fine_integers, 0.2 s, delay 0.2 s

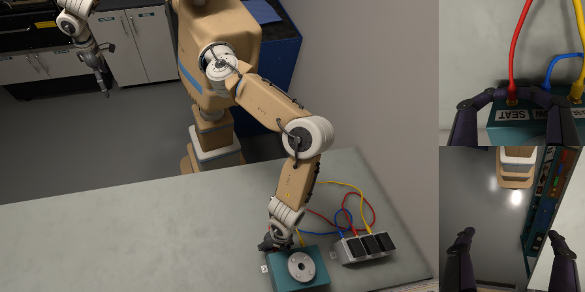R 408 -29 330, 0 0 -100, 0 100 0, 126, tips 0 -74 146, 0 74 147. L -11 693 35, 2 12 -99, -99 15 0, 7, tips 0 13 128, 0 -11 129. Base. Camera 202 796 941, -16 -53 -83, -95 32 -3
40829,-2920,33021,7,-31394,46,12610,0,-7439,14612,0,7364,14674,-1068,69348,3484,-19927,23123,1182,723,0,1264,12839,0,-1120,12881,0,0,0

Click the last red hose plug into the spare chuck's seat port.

40846,-2796,33030,5,-31390,46,12610,0,-7436,14613,0,7360,14675,-1254,69176,3539,-19948,23054,1233,0,0,85,12109,0,890,11641,3,12,-1
